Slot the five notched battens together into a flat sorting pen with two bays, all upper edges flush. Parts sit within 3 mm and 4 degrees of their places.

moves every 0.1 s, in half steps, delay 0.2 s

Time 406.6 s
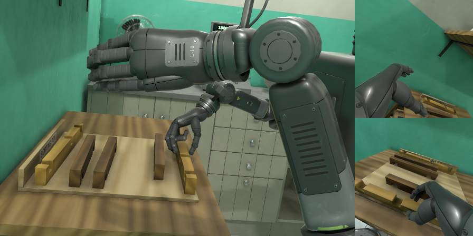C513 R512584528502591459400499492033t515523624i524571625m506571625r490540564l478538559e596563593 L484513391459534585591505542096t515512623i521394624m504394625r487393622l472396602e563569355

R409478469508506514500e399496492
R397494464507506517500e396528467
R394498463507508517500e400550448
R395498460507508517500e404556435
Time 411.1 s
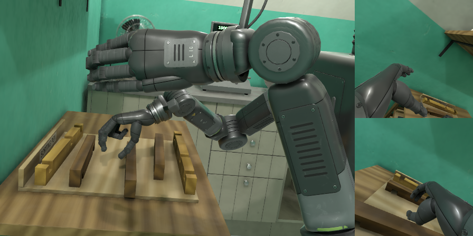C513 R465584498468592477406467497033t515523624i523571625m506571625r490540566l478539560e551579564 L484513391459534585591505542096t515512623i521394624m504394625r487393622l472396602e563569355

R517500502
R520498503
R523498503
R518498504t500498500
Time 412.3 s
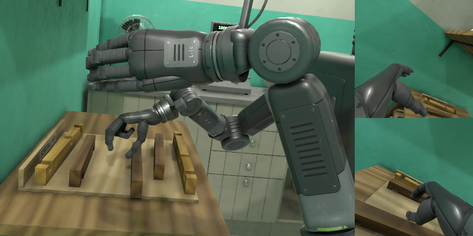C513 R469581498468592477406467497034t515522625i523571625m506571625r490540566l478539560e552579566 L484513391459534585591505542096t515512623i521394624m504394625r487393622l472396602e563569355

R431482532497516499500
R411490538496520500500e462490473
R400496543497522502500e461492467
R395498545497522502500e459488464
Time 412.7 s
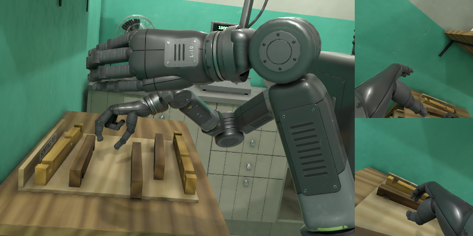C513 R456577503466592478406467506033t515523625i523571625m506571625r490540566l478539560e546576563 L484513391459534585591505542096t515512623i521394624m504394625r487393622l472396602e563569355

R394496548497524504500e456476470
R394496548496524505500e449458483
R395498545496524505500e447442491
R399498545497522504500e447436491
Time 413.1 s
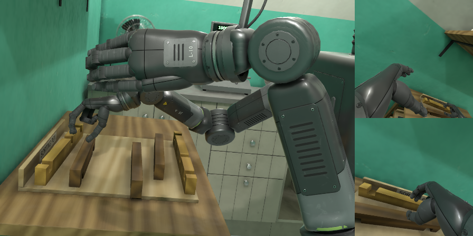C513 R436577512462591481408466521033t515523625i523571625m506571625r490540566l478539560e537572557 L484513391459534585591505542096t515512623i521394624m504394625r487393622l472396602e563569355

R411500541497520504500e453442485
R433506531497516504500e463456484
R453512522497512504500e474470487
R475510512
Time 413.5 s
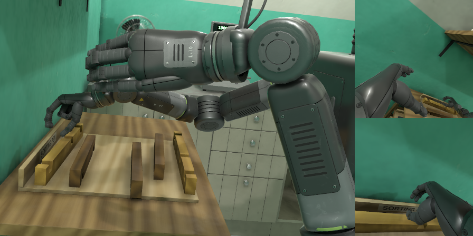C513 R418578520459590485412465533033t515523625i523571625m506571625r490540566l478539560e528561555 L484514391459534585591505542096t515512623i521394624m504394625r487393622l472396602e563569355

hold
hold
R503498501
hold
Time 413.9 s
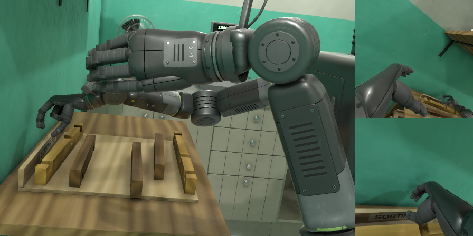C513 R414579521457589485413465535033t515523625i523571625m506571625r490540566l478539560e527559554 L484513391459534585591505542096t515512623i521394624m504394625r487393622l472396602e563569355

R501500502
R501506502
R501514502e499496503
R503520501e499494507
R502520503500502500500e498494505
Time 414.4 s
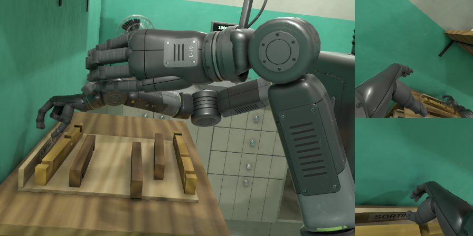C513 R414581521458589485413465535033t515523625i523571625m506571625r490540566l478539560e527559554 L484513391459534585591505542096t515512623i521394624m504394625r487393622l472396602e563569355

R505514502
R507506501
R513500499
R519498501
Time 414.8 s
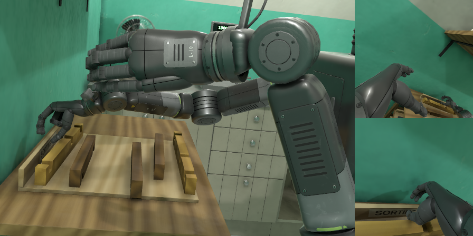C513 R415584521457589486414465536033t515523625i523571625m506571625r490540566l478539560e527559555 L484513391459534585591505542096t515512623i521394624m504394625r487393622l472396602e563569355

R524498502e510496522
R526500501
R519500501t499497500
R512498500
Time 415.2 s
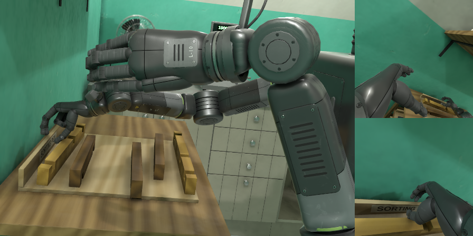C513 R418584521457589486414465536031t516525624i523571625m506571625r490540566l478539560e529559559 L484513391459534585591505542096t515512623i521394624m504394625r487393622l472396602e563569355

R504492503
R500486500t499497500
R498478501t499497500
R500474500499498498500t500499500
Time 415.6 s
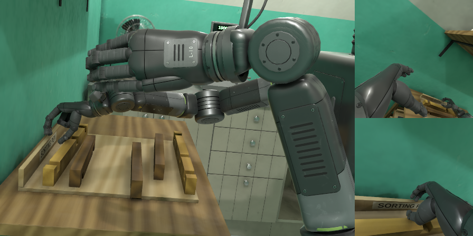C513 R419584522458589486414465536033t515523624i523571625m506571625r490540566l478539560e529558560 L484513391459534585591505542096t515512623i521394624m504394625r487393622l472396602e563569355

R503472501499494494500t500501500
R507470501497490490500
R512476500496486484500
R516484500494480478500
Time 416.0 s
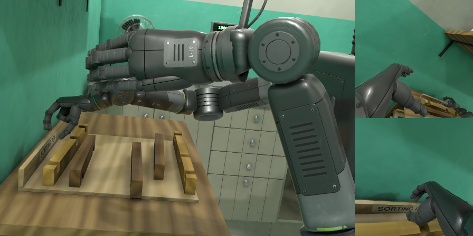C513 R419579521461591484411468534034t515522624i523571625m506571625r490540566l478539560e528555560 L484513391459534585591505542096t515512623i521394624m504394625r487393622l472396602e563569355

R516490500494476473500
R518494499492474470500
R519496496494474469500
R519496496494472469500
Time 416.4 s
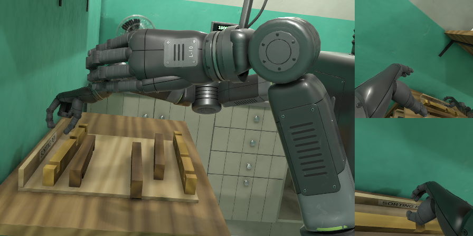C513 R423577521480595476403485521033t515523624i523571625m506571625r490540566l478539560e527550562 L484513391459534585591505542096t515512623i521394624m504394625r487393622l472396602e563569355

R518498495497472470500
R518500495499474470500
R516502496500476472500
R514508497501480477500
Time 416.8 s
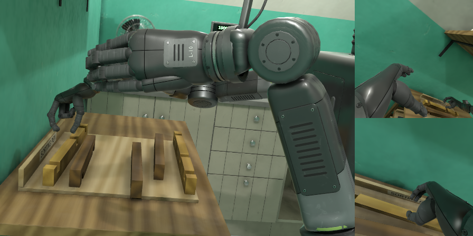C513 R427577520504596472400505504033t515523624i523571625m506571625r490540566l478539560e523544558 L484513391459534585591505542096t515512623i521394624m504394625r487393622l472396602e563569355

R511514499500484484500
R510518497501490490500
R506512499500496496500
hold
